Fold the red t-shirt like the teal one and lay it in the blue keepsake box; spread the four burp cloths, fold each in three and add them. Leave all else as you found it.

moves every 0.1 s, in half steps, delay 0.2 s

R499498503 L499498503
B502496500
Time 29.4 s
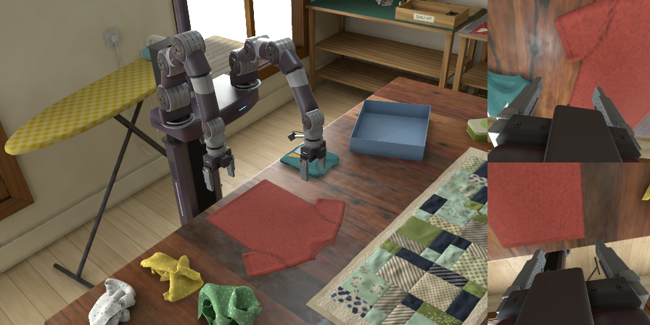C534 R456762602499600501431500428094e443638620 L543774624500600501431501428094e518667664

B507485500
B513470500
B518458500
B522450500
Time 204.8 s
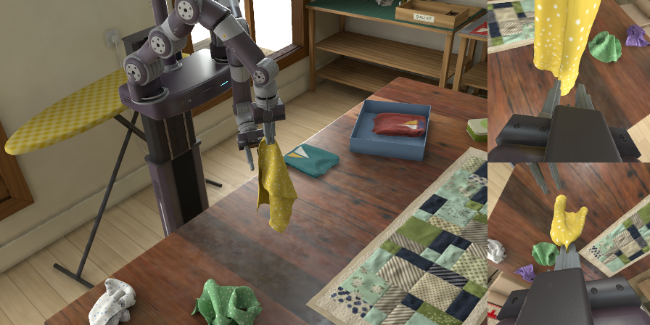C534 R503702567500600500599500512002e456599593 L491745595518565426403500477029e480639641

R497498503500532500500 L497506512e504510494
R497500503500534500500 L497506512e502510499
R499498503500534500500 L496506515e500510500
R499498503500532500500 L498506514e501510497
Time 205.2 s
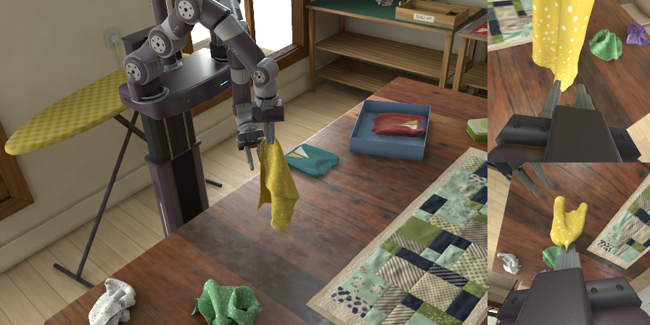C534 R503702568500600500599500488002e456599593 L491746597518565426403500477029e480640640

R499498503500532500500 L497506512
R498498501500532500500 L496506511498500501500
R498498501500532500500 L496506511
R499498503500532500500 L499506512
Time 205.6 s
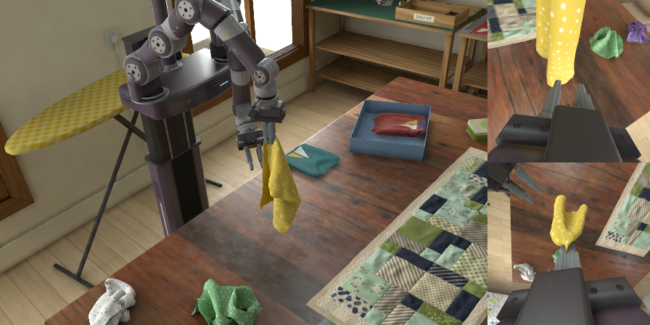C534 R503702568500600500594500465002e456599593 L491748599518564425403500477029e481642640

R499498503499534498500 L498506510
R499498503499534498500 L498506510
R497498503500532500500 L498506510
R499498503500532500500 L497506508
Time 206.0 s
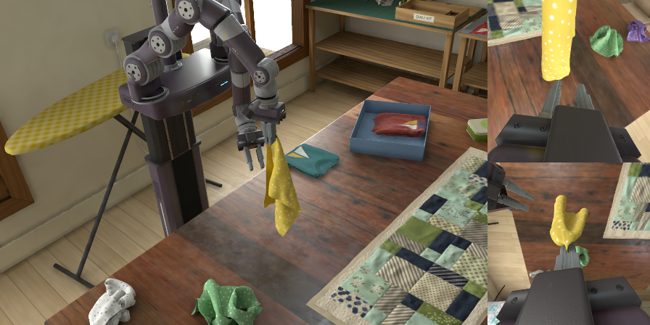C534 R503702568500600500583500444002e456599593 L490749601517564425403500477029e481644640

R498498501500532500500 L497506508
R498498501500532500500 L497506508
R498498501500532500500 L498506505e500510491
R499498503500534500500 L500506504e502510484
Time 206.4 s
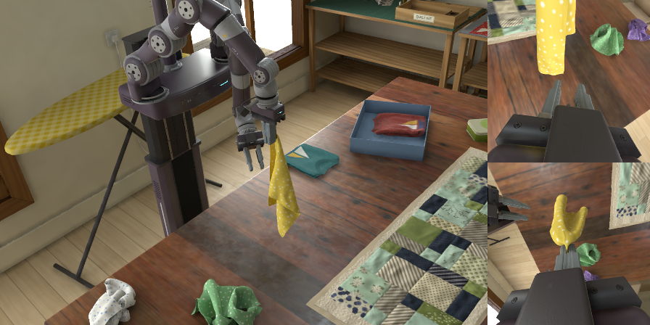C534 R503702568500600500567500426002e456599593 L490751603517564425403500477029e481646640

R497498503502534499500 L499506503500498500500
R497498503502532499500 L499506503
R498498501500532500500 L499506503
R499498503500532500500 L497506503
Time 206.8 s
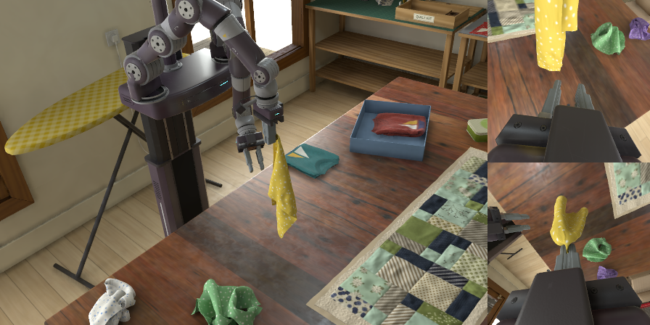C534 R503702568500600500550500414002e456599593 L490752603518564425403500476029e481647638

R499498503500532500500 L497506503
R499498503500532500500 L498506501
R498498501500532500500 L498506501
R498498501500532500500 L499506503
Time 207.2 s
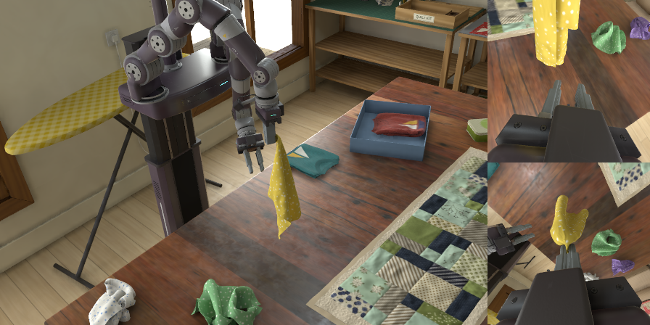C534 R503702568500600500526500403002e456599593 L490754603518564425403500476029e481649638

R499498503499534498500 L499506503
R499498503499534498500 L499506503
R497498503500532500500 L498506501
R498498501500532500500 L498506501
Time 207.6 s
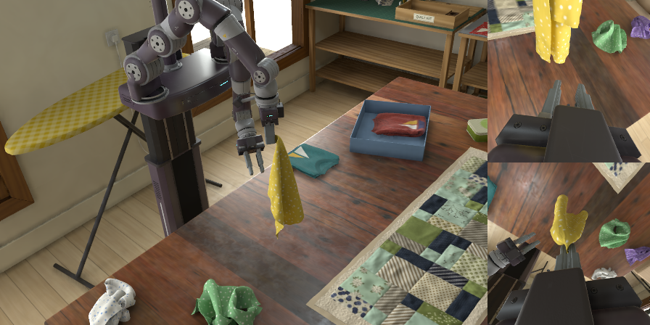C534 R503702568500600500502500400002e456599593 L490756603518564425403500476029e481651638

R498498501500532500500 L499506503
R499498503500532500500 L499506503
R499498503500532500500 L498506501
R499498503502532499500 L498506501
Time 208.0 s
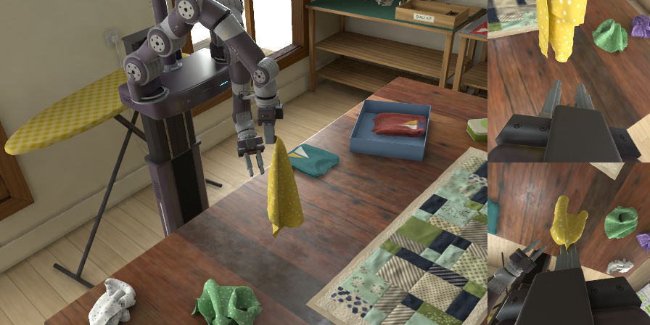C534 R503702568500600500479500402002e456599593 L490757603518564425403500476029e481652638

R496498502502532499500 L499506503
R496498502500532500500 L499506503
R499498503500532500500 L498506501
R499498503500534500500 L498506501
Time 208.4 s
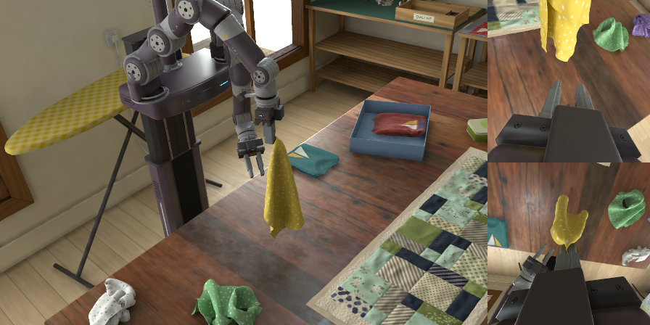C534 R503702568500600500457500410002e456599593 L490759603518564425403500476029e481654637

R499498503500532500500 L499506503
R499498503500532500500 L499504503
R499498503499532498500 L499504503
R498498501499530498500 L498506501
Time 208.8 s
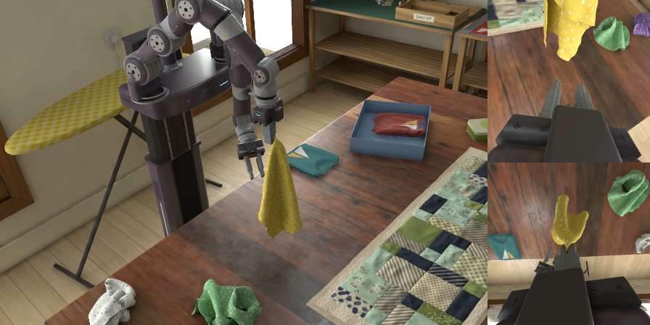C534 R503702568500600500436500423002e456599593 L490760603518564425403500476029e481656637

R498498501500520500500
hold
hold
hold
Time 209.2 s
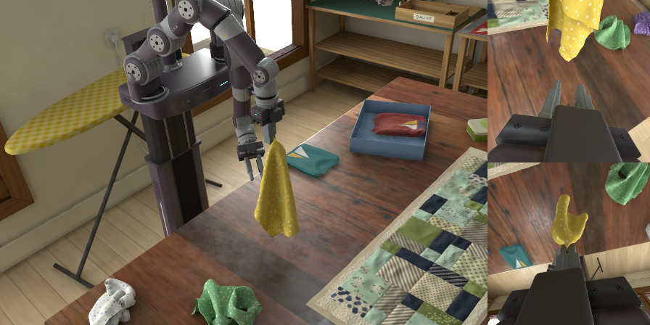C534 R503702568500600500426500433002e456599593 L490761603518564425403500476029e481657637

hold
hold
R500498504
hold
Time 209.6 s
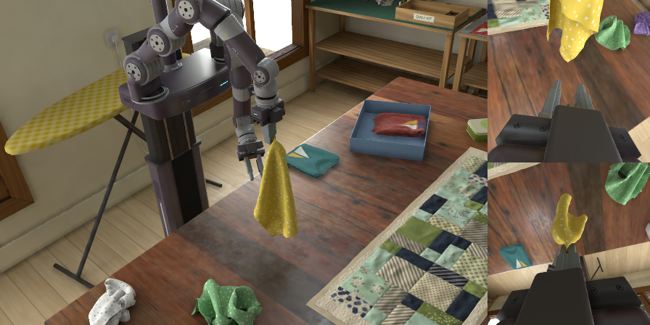C534 R503702568500600500426500433002e456599593 L490761603518564425403500476029e481657637

hold
hold
hold
hold
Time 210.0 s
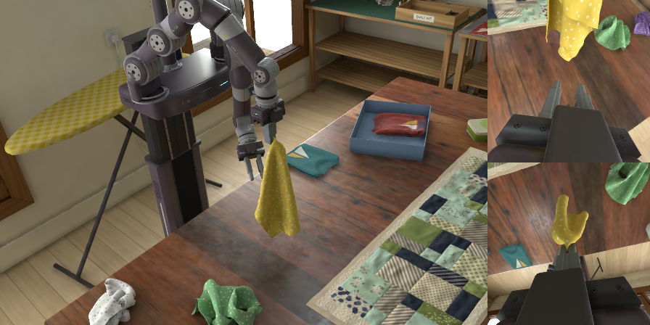C534 R503702568500600500426500433002e456599593 L490761603518564425403500476029e481657637

hold
hold
hold
hold
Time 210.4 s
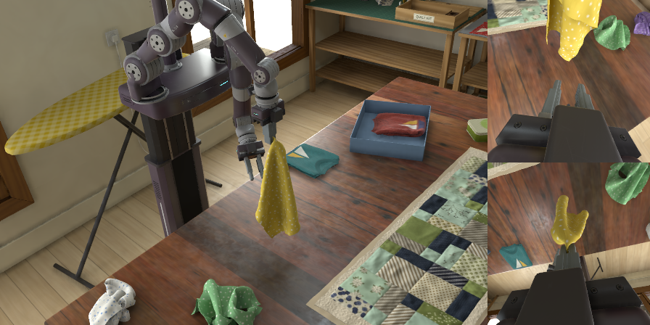C534 R503702568500600500426500433002e456599593 L490761603518564425403500476029e481657637

hold
hold
hold
hold
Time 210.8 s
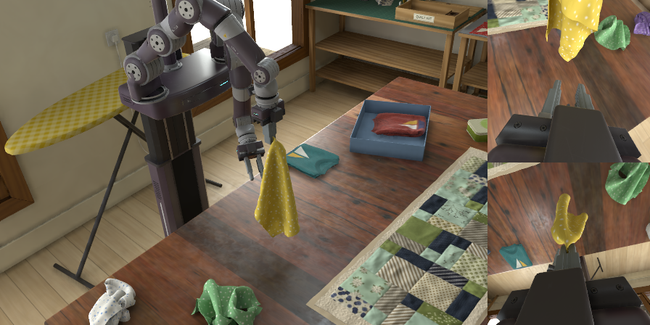C534 R503702568500600500426500433002e456599593 L490761603518564425403500476029e481657637

hold
hold
hold
hold
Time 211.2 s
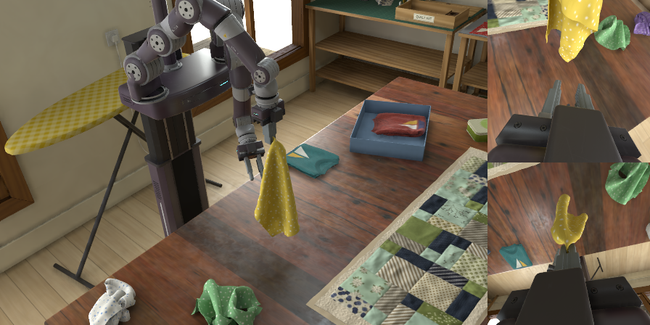C534 R503702568500600500426500433002e456599593 L490761603518564425403500476029e481657637

hold
hold
hold
hold
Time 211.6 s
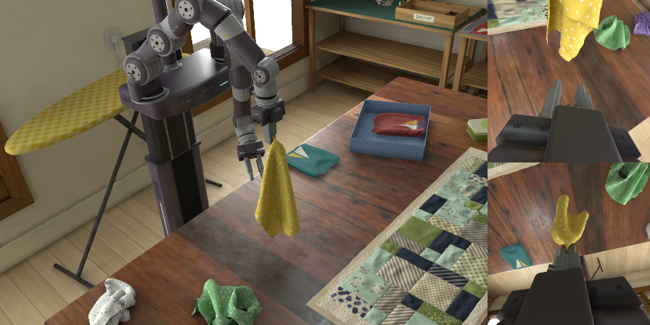C534 R503702568500600500426500433002e456599593 L490761603518564425403500476029e481657637

hold
hold
hold
hold
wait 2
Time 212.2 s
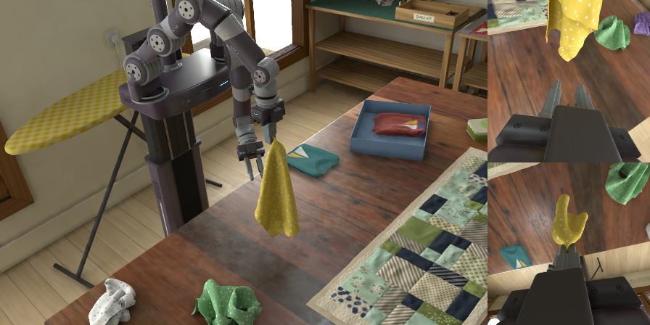C534 R503702568500600500426500433002e456599593 L490761603518564425403500476029e481657637

hold
L522516481495496498500
L544532461487494495500
R498498501 L553538452484492494500
L550532456485490496500
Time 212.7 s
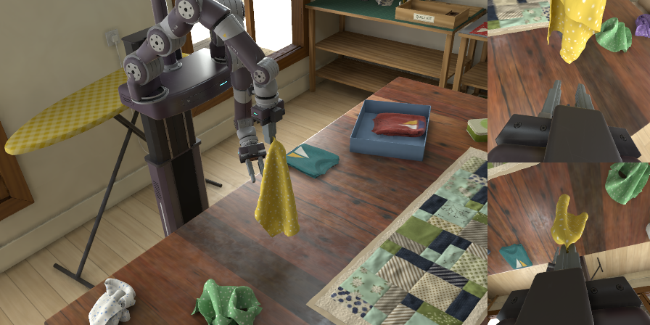C534 R503702568500600500426500433002e456599593 L494765599521560423403500474029e484662637

L546526460485490496500
L541520464485490496500
L535514467489492496500
L532512468492496497500
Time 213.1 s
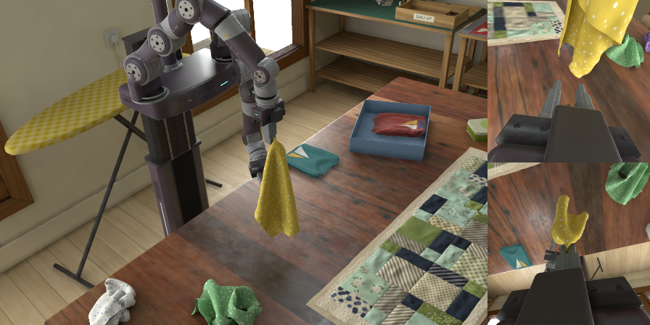C534 R503702568500600500426500433002e456599593 L504771589528551419405500468029e487673638

L528510470495498498500
L526508471495498498500
L522506470495496498500
L516506473495496498500
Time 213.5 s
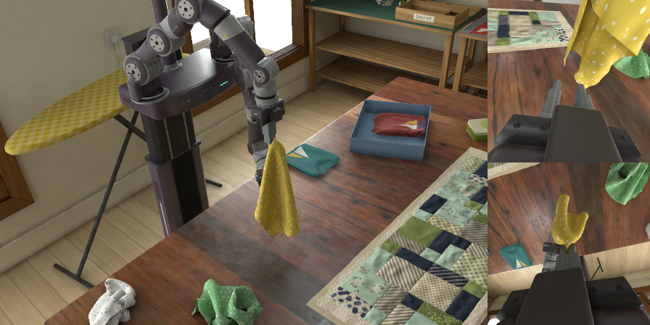C534 R503702568500600500426500433002e456599593 L511773582531546417406500466029e490679638

L514502476495498498500
L510500478495498498500
L505498487
R499498503
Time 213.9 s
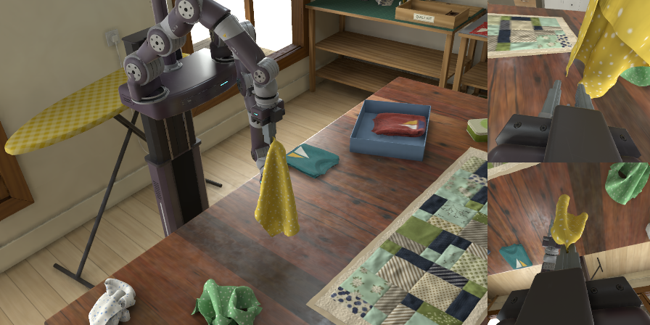C534 R503702568500600500426500433002e456599593 L514774577533543416407500464029e490682638

hold
hold
L500498500
L505500491
L510500483
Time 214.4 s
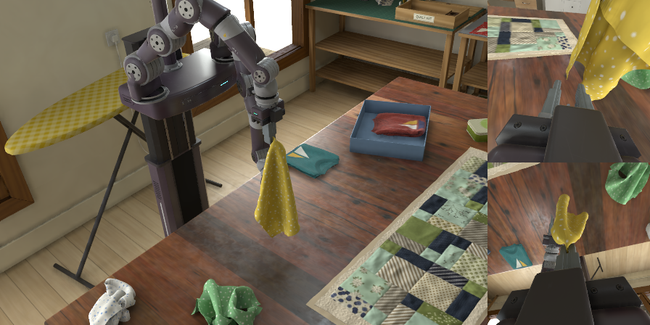C534 R503702568500600500426500433002e456599593 L515775576533542416407500463029e490683637

L512502477
L514500476500498500500
L514502476
L512500477
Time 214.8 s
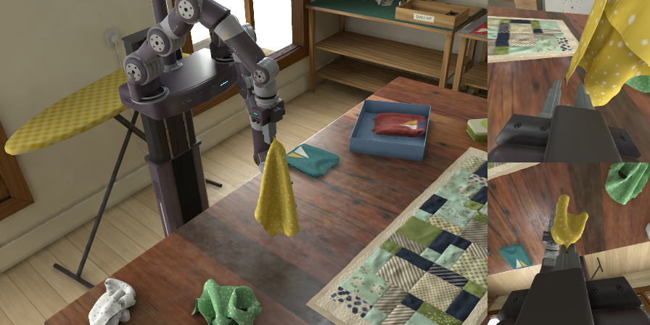C534 R503702568500600500426500433002e456599593 L517775571533542416407500463029e490684637

L512500477
L513498479
L508500488
hold
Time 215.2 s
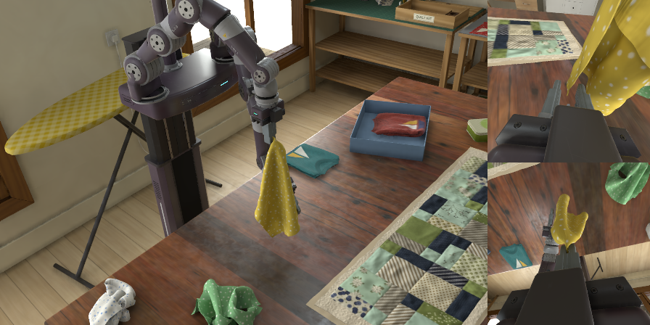C534 R503702568500600500426500433002e456599593 L520775566534542416407500462029e491686636

hold
hold
L498498501500500500471
hold
hold
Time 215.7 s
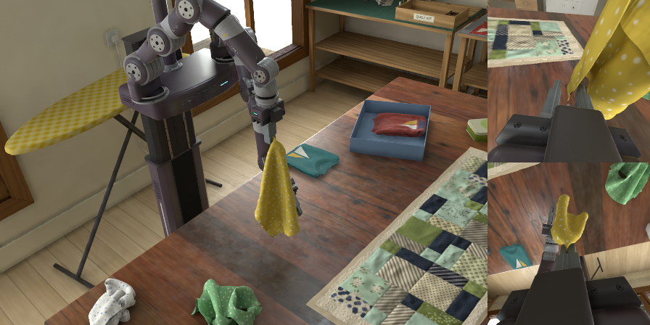C534 R503702568500600500426500433002e456599593 L521776565534542416407500462021e491687636

L499498503
hold
hold
hold
hold
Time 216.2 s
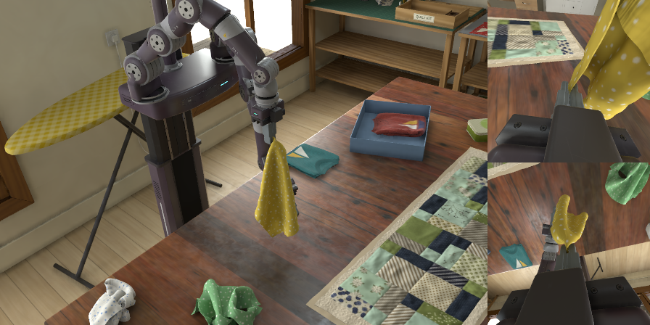C534 R503702568500600500426500433002e456599593 L521776565534542416407500462005e491687636

hold
hold
hold
hold
hold
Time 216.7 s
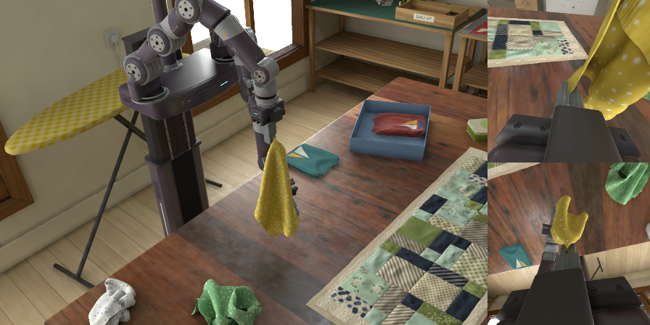C534 R503702568500600500426500433002e456599593 L521776565534542416407500462005e491687636

hold
hold
hold
hold
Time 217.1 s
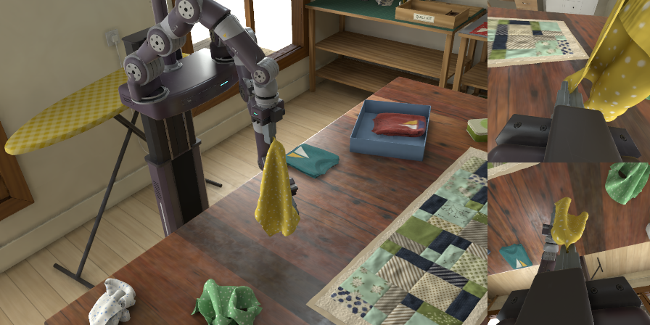C534 R503702568500600500426500433002e456599593 L521776565534542416407500462005e491687636

hold
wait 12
R499498503500498500500 L499498503
R505500502499486498500 L497496512504498500500
R511502504499472498500 L495494522508498503500
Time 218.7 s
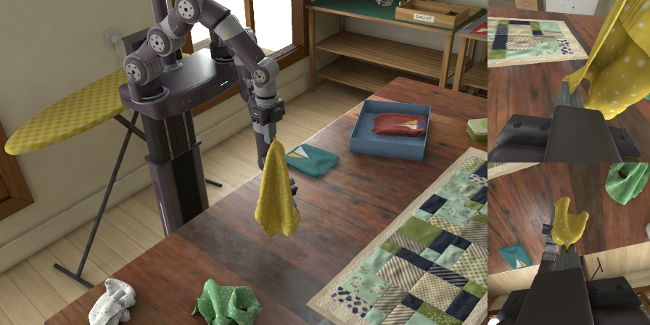C534 R503702568500600500426500433002e456599593 L521776565534542416407500462005e491687636

R513504505497466499500 L494492527511498504500
R515506504497464499500 L495492528511498504500
R515506504497464499500 L494490531511498504500
R515504504497462499500 L494488531511498504500
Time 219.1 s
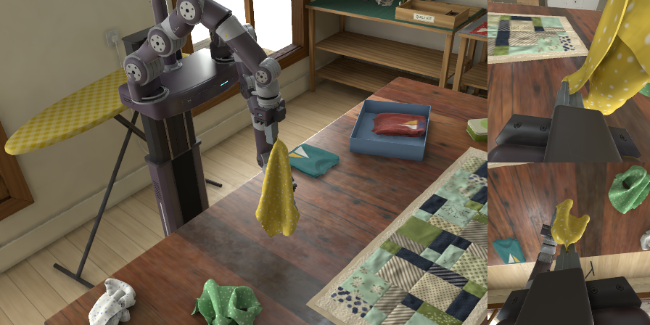C534 R505703568501600499441500420002e458600594 L520775569534548419408500461005e492681635

R515504504499462498500 L493488529511498504500
R515506504499462498500 L494488531510498507500
R515506504497464499500 L495486533511498506500
R516506506497464499500 L494484531511498504500
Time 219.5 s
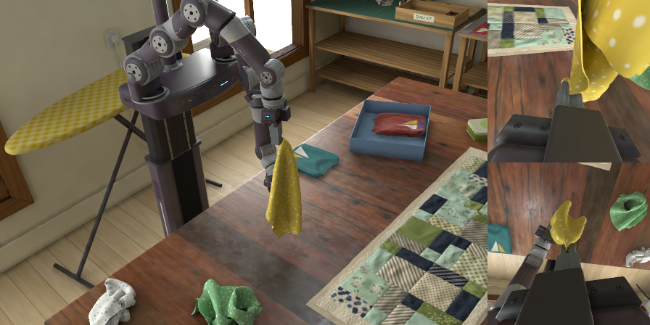C534 R509705569502600499465500406002e460602594 L519773576534555424408500460005e493673635

R516506506497464499500 L494484531511498504500
R516506506499462498500 L495484533511498504500
R516506506499462498500 L496484535511498504500
R518506505497464499500 L496482535511498504500
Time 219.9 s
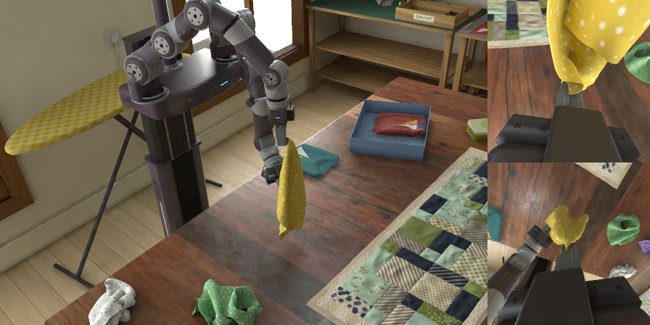C534 R513706570502600498491498400002e462605594 L518770583532562429409500459005e494665635

R518506505497464499500 L494482536511498506500
R518506505497462497500 L495480537512496508500
R518506505497462497500 L494480540514494507500
R519508507495464498500 L494476540514494507500
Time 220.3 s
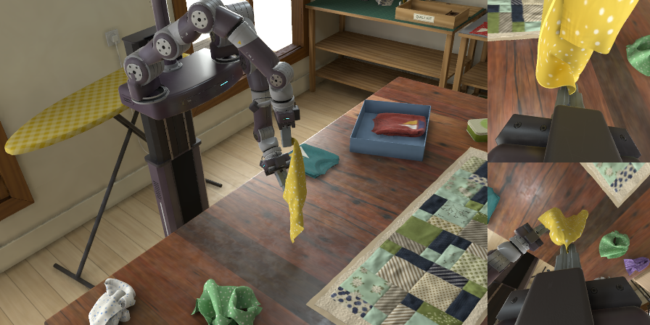C534 R516708570503600498514498401002e464607594 L517767589531568434409500458005e494660636

R520508506495464498500 L493476543515496509500
R520508506495462498500 L494474544515496509500
R520508506497462497500 L495472544514496507500
R520508506497462497500 L495470544514496507500
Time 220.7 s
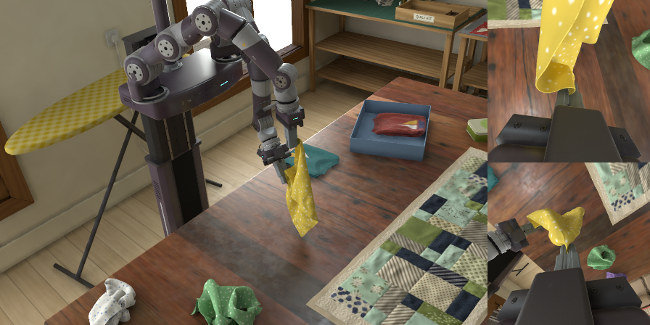C534 R521710571506600496543494410002e467610595 L515762599529577443411499454005e496647638

R520508506494464496500 L495470544517496508500
R520508506494464496500 L495468544517494508500
R520508506497462497500 L495468542514494507500
R521508508497462497500 L495468542514496507500
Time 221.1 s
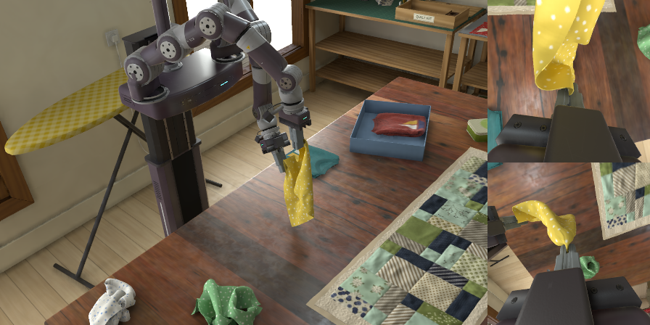C534 R526712572508600495566491425002e469613596 L515756608526584453413499451005e497637640

R519508509495462498500 L496468541515496509500
R519508507495464498500 L497466538515496509500
R518506505495464498500 L497466537516498506500
R516508506493462499500 L497466537516502506500
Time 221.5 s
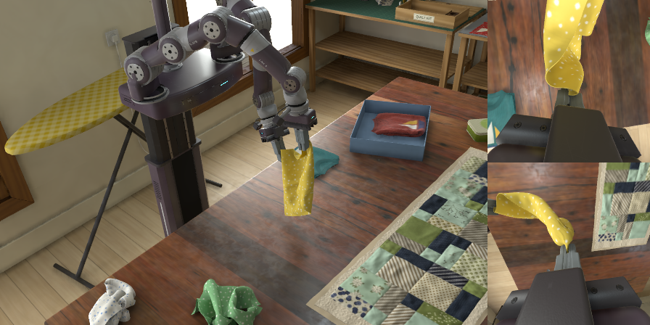C534 R530714574511599495584488446002e471617597 L514749617522590462414499448005e498627644

R516508506492462497500 L497466537515504509500
R518508505492462497500 L496466535515504509500
R519506507492464497500 L498466534515504509500
R516506506493464499500 L498464534514504507500
